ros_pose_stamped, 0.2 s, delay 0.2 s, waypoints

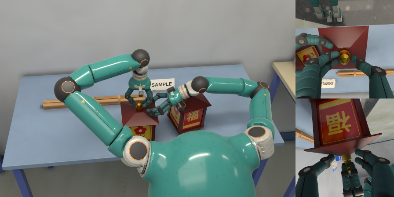R 379 131 201, 1 87 -49, -99 9 14, 50, tips 0 -34 145, 12 33 147, -12 33 147. L 380 182 232, 0 1 -100, 10 100 1, 29, tips 0 24 145, 12 -22 146, -12 -22 147. Base. Camera -668 324 1241, 72 -12 -68, -14 -99 3
right_pose: {position: {x: 0.3795, y: 0.1308, z: 0.2013}, orientation: {x: -0.553, y: 0.661, z: 0.383, w: 0.331}}
right_gripper: {position: 0.0501}
right_thumb: {thumb_x: 0.0000, thumb_y: -0.0342, thumb_z: 0.1454}
right_index: {index_x: 0.0115, index_y: 0.0330, index_z: 0.1465}
right_middle: {middle_x: -0.0115, middle_y: 0.0331, middle_z: 0.1468}
left_pose: {position: {x: 0.3799, y: 0.1820, z: 0.2319}, orientation: {x: 0.049, y: 0.999, z: 0.003, w: 0.000}}
left_gripper: {position: 0.0288}
left_thumb: {thumb_x: 0.0000, thumb_y: 0.0239, thumb_z: 0.1450}
left_index: {index_x: 0.0115, index_y: -0.0220, index_z: 0.1464}
left_middle: {middle_x: -0.0115, middle_y: -0.0221, middle_z: 0.1468}
base: {forward: 0.0000, left: 0.0000, turn_left: 0.000}

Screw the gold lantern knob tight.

right_pose: {position: {x: 0.3796, y: 0.1310, z: 0.1938}, orientation: {x: -0.554, y: 0.665, z: 0.380, w: 0.326}}
right_gripper: {position: 0.0518}
right_thumb: {thumb_x: 0.0000, thumb_y: -0.0357, thumb_z: 0.1456}
right_index: {index_x: 0.0115, index_y: 0.0318, index_z: 0.1472}
right_middle: {middle_x: -0.0115, middle_y: 0.0334, middle_z: 0.1468}
left_pose: {position: {x: 0.3809, y: 0.1829, z: 0.2322}, orientation: {x: 0.129, y: 0.992, z: 0.003, w: 0.000}}
left_gripper: {position: 0.0194}
left_thumb: {thumb_x: 0.0000, thumb_y: 0.0199, thumb_z: 0.1460}
left_index: {index_x: 0.0115, index_y: -0.0166, index_z: 0.1465}
left_middle: {middle_x: -0.0115, middle_y: -0.0171, middle_z: 0.1468}
base: {forward: -0.0001, left: -0.0005, turn_left: 0.000}
